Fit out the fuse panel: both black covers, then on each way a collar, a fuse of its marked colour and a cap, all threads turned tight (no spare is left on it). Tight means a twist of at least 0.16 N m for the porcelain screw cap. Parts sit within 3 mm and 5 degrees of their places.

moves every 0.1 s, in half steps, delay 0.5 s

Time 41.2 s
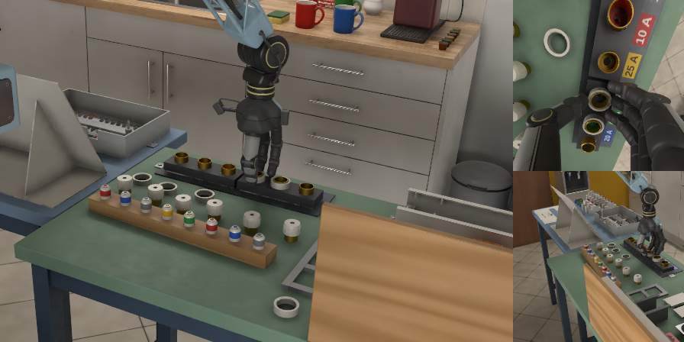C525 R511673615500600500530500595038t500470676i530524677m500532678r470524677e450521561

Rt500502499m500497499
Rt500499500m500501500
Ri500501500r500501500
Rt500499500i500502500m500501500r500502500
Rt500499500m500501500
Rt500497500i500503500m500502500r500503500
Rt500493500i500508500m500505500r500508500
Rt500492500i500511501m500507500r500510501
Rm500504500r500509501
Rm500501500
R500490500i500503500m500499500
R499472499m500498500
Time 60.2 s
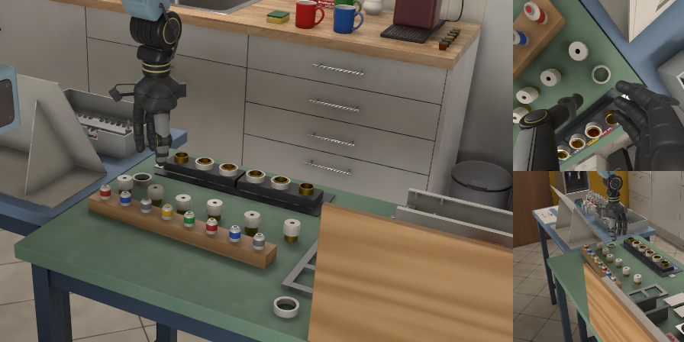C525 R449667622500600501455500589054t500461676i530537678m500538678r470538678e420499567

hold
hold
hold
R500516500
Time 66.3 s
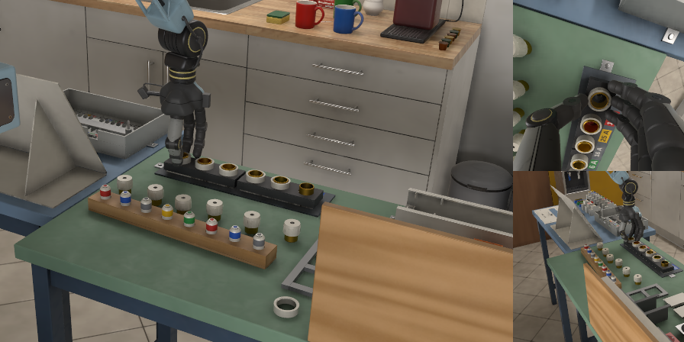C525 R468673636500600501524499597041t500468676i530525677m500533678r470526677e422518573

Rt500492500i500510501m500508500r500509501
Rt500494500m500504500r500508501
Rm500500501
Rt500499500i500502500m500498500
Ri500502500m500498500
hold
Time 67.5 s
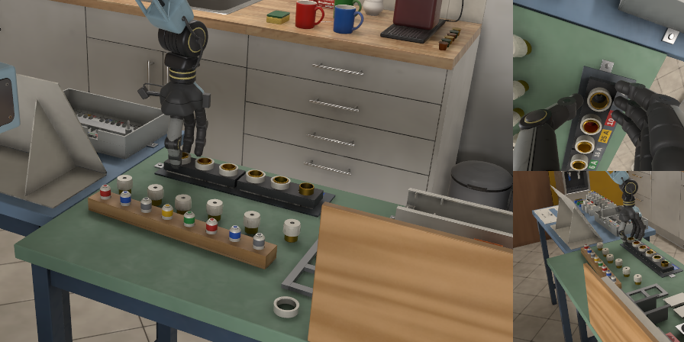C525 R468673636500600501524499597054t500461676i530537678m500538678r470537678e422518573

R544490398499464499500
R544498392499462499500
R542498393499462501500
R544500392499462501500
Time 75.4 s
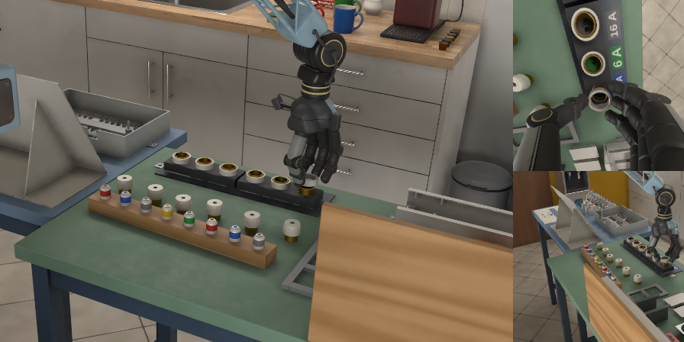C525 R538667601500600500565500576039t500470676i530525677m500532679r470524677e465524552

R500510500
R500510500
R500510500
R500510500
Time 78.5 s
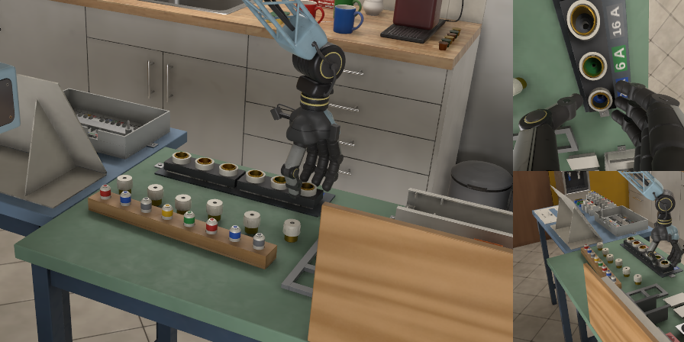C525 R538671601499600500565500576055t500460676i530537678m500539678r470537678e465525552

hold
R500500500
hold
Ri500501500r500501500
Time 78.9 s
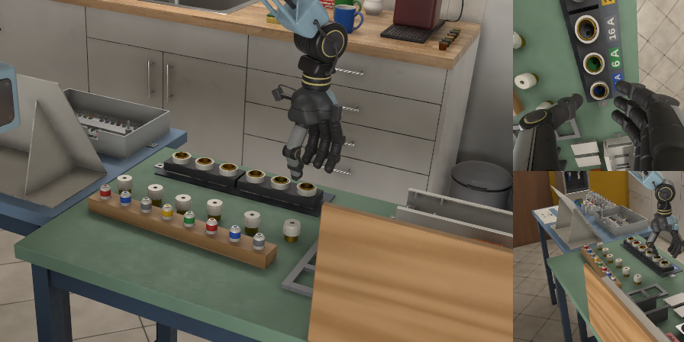C525 R538658601499600500565500576054t500460676i530537678m500538678r470537678e464516551

Rt500493503i500512502m500506502r500512502
Rt500477505i500529503m500522504r500529503
Rt500461503i500563493m500540502r500563493
Rt500458499i500564486m500542498r500564486
Ri500552479m500532496r500550481
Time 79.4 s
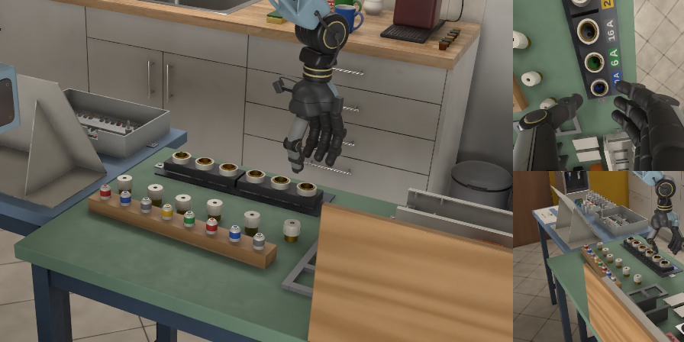C525 R538657601499600500565500576054t500460676i530537678m500538678r470537678e463515551

Ri500528483r500529482
Rt500489496i500513489
Rt500493497i500509492r500509493
R499498499t500497498m500498500
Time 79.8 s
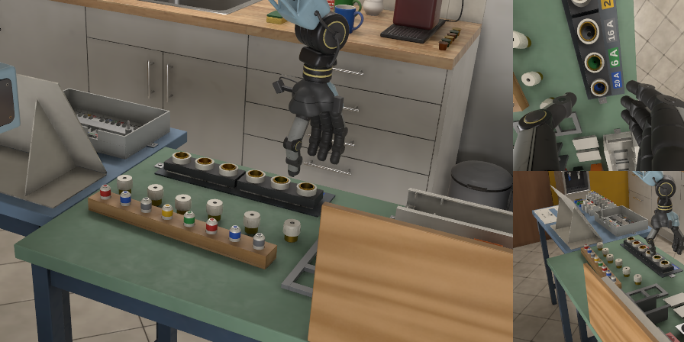C525 R538658601499600500565500576123t500427681i530595676m500574682r470594676e463515551

R493490490500502500500t500503499m500495500
R484480479500506500500t500507500i500504496m500492500
R464480454501512499500t500509500m500491500
R447490429501516499500t500510500m500490500
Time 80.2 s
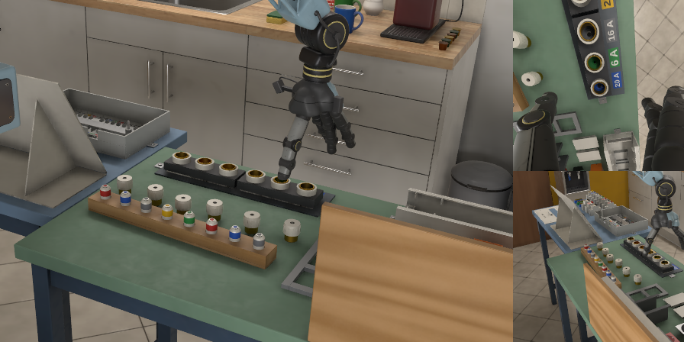C525 R538658601499600500565500576152t500410677i530619662m500591678r470622660e463515551

R434498410501520499500t500509499m500490499
R431500408500520500500t500508499m500490499e476428485
R429500406500520500500t500506499m500490499
R429500406499522499500t500506500m500490500
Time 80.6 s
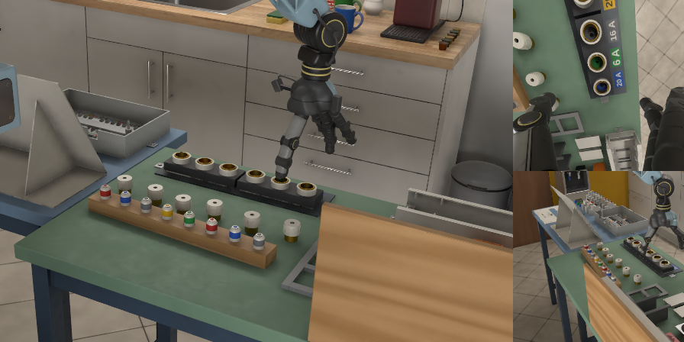C525 R536655598500600500567500574146t500414676i530621660m500584679r470625657e461508550

R431500405499522499500t500507500m500489500
R429502406500522500500t500508500m500489500
R434510410500520500500t500509500m500489500
R439518419500518500500t500509500m500489500
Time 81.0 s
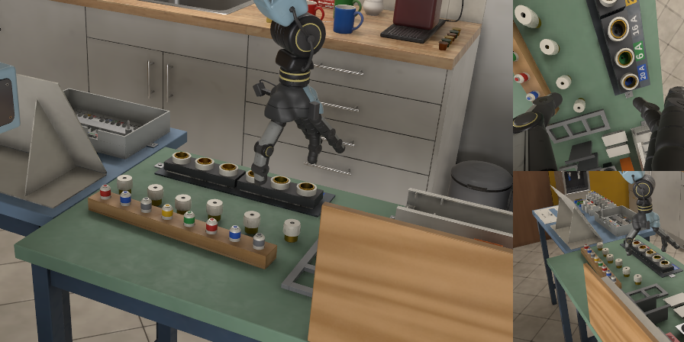C525 R522655580501600502576498565122t500425676i530620661m500570678r470625657e457492546

R457528441499512501500t500509500m500488500
R473532465499508501500t500509500m500488500
R487526485t500509500m500488500
R496514493t500509500m500488500
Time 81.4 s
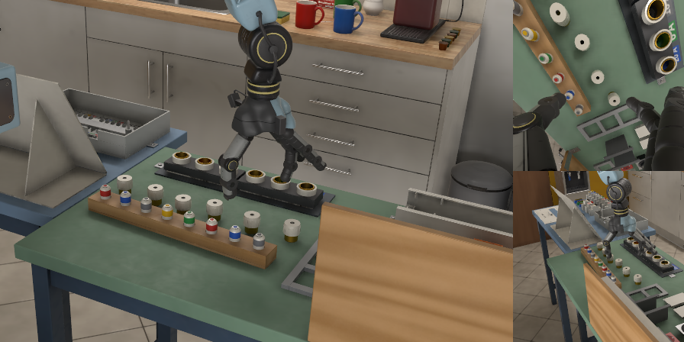C525 R505655559503600503587496550099t500433676i530620661m500556678r470625657e457481539

R499504499t500509500m500488500
Rt500510500m500489500
Rt500511500m500495500
R500500500t500512500m500496500
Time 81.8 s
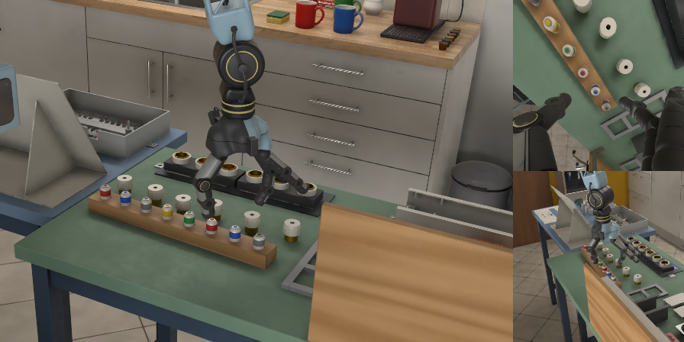C525 R498661550503600502590496544079t500442676i530620661m500544678r470625657e462482535

Rt500512500
Rt500512500
Rt500501500m500497500
Rt500503499i500503498m500493498r500497502
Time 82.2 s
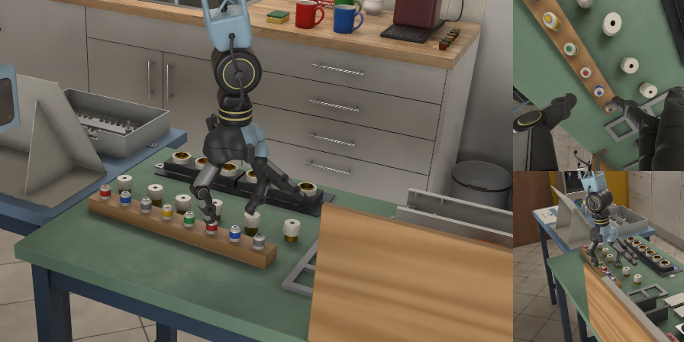C525 R498662550503600502590496544055t500452676i530620661m500530678r470625657e462482536

R500502500t500503500i500505496m500501500r500500499
R501512499t500505500m500502501r500501499
R503522500t500505500
R503528500t500502499i500501499m500497499r500500501
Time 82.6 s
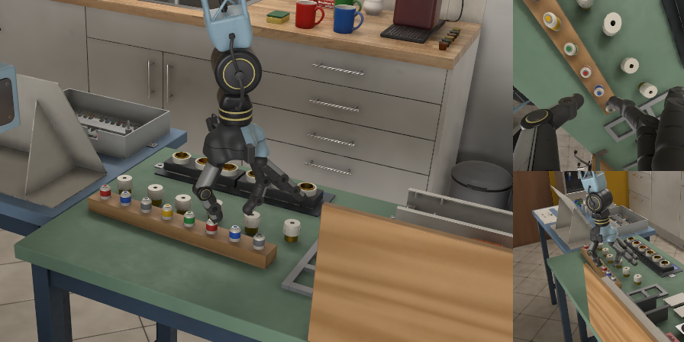C525 R498662550503600502590496544039t500465676i530620661m500528678r470625657e462482536

R503528500t500502500i500502498m500501500r500500501
R501524499i500502498m500501500
R501522499
R501520499
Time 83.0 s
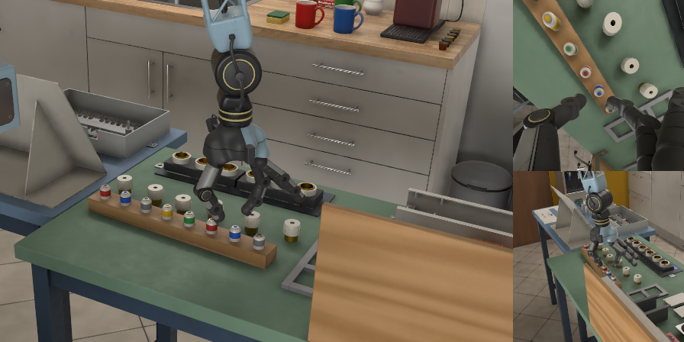C525 R498663549503600502590496544035t500468676i530623658m500527678r470625657e464484536

R500520500t500501500i500502498m500499500
R499512499500502500500t500504500m500495500
Rt500508500m500492500
Rt500510500m500489500
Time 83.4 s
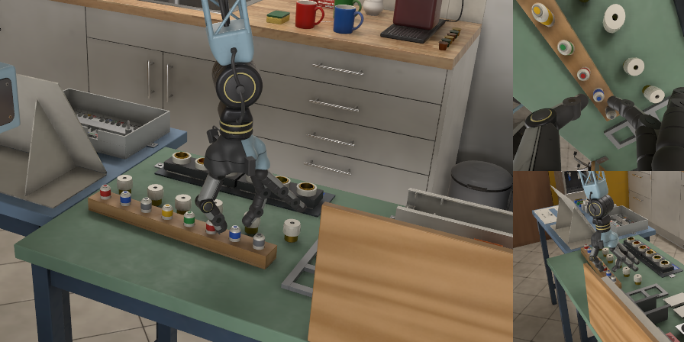C525 R499669550503600502590497544033t500470676i530623659m500527678r470624657e466489536

R499500501t500501500m500498500
Rt500504499i500501499m500494498r500499500
Rt500506498i500496503m500490496r500495504
R500498500i500492506r500491507
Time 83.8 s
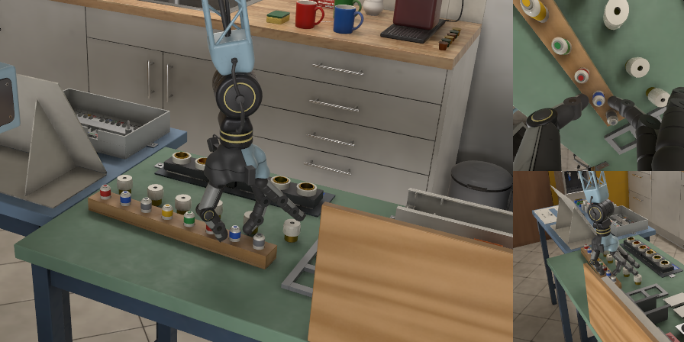C525 R499672549503600502590497543029t500472676i530622659m500525678r470624658e468491537

R500482500t500507498i500492506r500492506
R501464501i500495504m500491497r500495504
R507440510500496500500i500499501r500498501
R517428522500494500500e448452514
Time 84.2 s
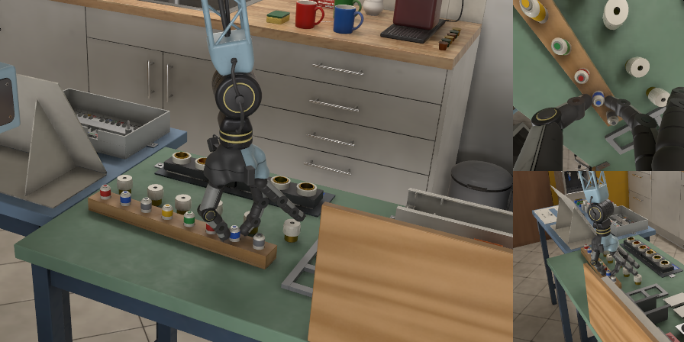C525 R499672550503600502590496543019t500477676i530621660m500519678r470621660e468491537

R539446549500486500500i500499500e451480528
R555478576499480499500r500496502e471518536
R566498590497476500500r500494504e488542538
R569500589500476500500i500503498r500493504e495546534
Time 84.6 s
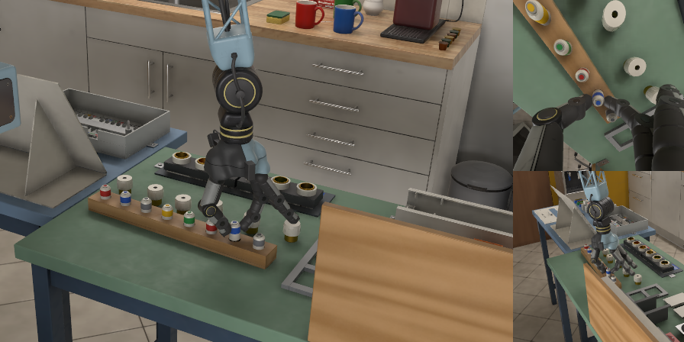C525 R499667550503600502590497543017t500478676i530609670m500518678r470609670e464485536

R568500588500474500500e503552528
R566500590501474499500e509554522
R568500591501476499500e513556518
R568500588501476499500r500498501
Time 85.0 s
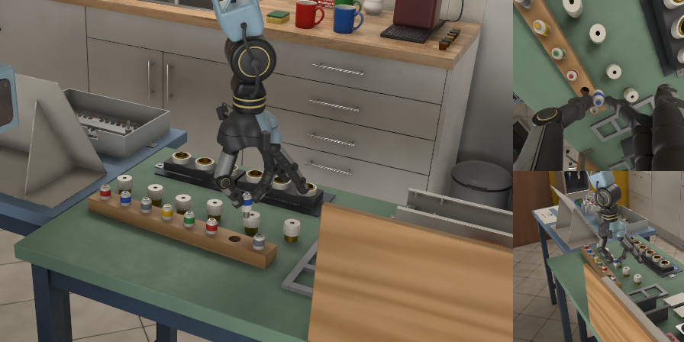C525 R510658564503600502583497555017t500478676i530603673m500518678r470605672e458486542

R563500584501476499500
R561500578501478499500
R548504560501484499500
R530506541501490499500
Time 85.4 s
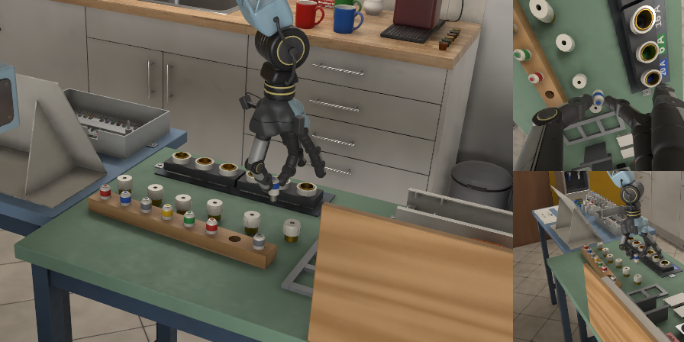C525 R524658583502600502572497570017t500478676i530604673m500518678r470600674e459498548

R514508520
R506506508503498500500
hold
R500502500501500499500
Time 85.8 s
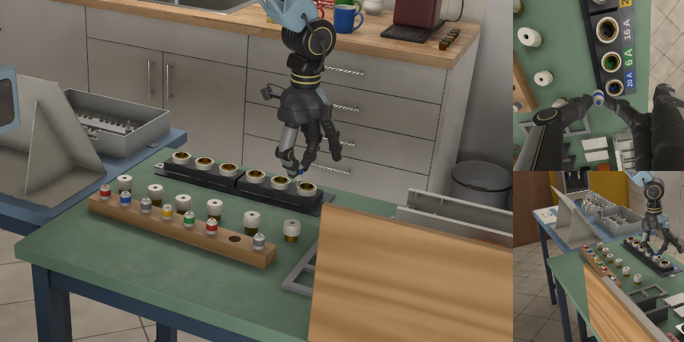C525 R535658597502600502561498579017t500478676i530605673m500518678r470599675e463512550

hold
R500500500
hold
hold
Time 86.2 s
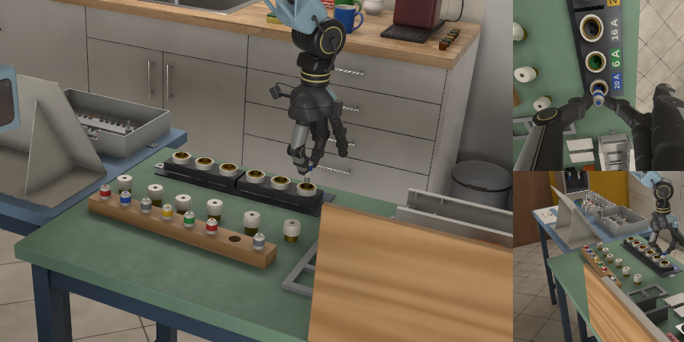C525 R538660601501600502558497581017t500478676i530605673m500518678r470599675e464515550

hold
hold
R501510501501500501500
R504520501
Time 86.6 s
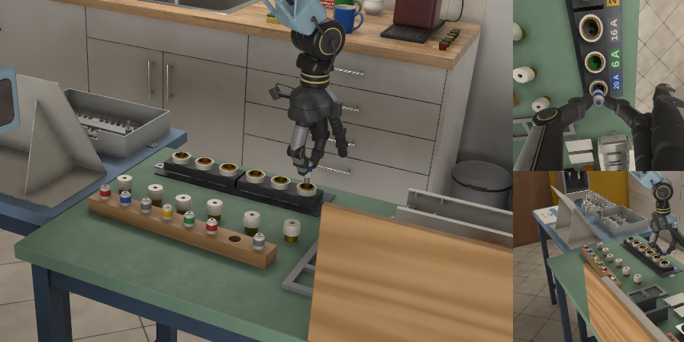C525 R538660601502600503558497581017t500478676i530605673m500518678r470599675e464515550

R503528500
R500528500
R500524500
R500522500
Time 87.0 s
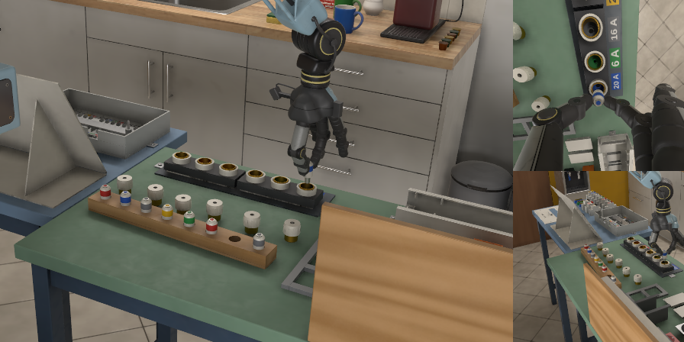C525 R538660601502600503558497581017t500478676i530605673m500518678r470599675e465516550

R500520500
R500516500
R500510500
hold
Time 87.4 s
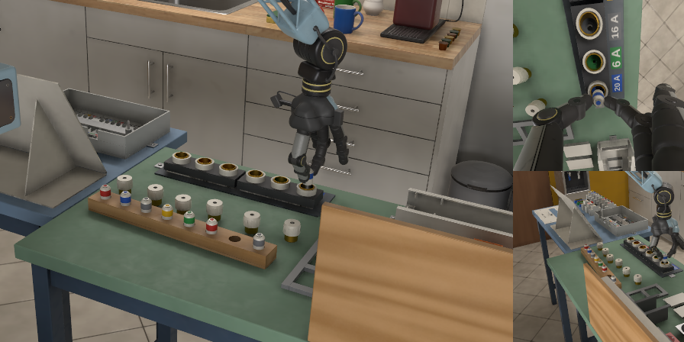C525 R539666601501600503558497581017t500478676i530605673m500518678r470599675e466521550

hold
hold
hold
Rt500503499i500502499m500495499
